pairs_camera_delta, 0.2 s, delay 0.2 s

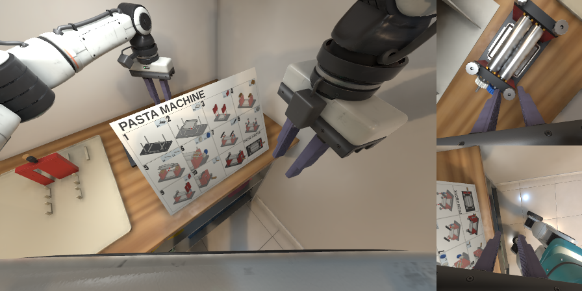R 136 32 303, 0 60 80, 33 75 -57, 37. L -209 -158 587, 0 61 79, -99 -14 10, 37. Base. Camera 491, 0 -61 -80

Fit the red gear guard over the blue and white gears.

L: position x=-10 y=-9 z=-25 rotation rx=+0.0 ry=-1.8 rz=-2.3 grip=-6 | base forward=+0 left=+0 turn_left=+0.0
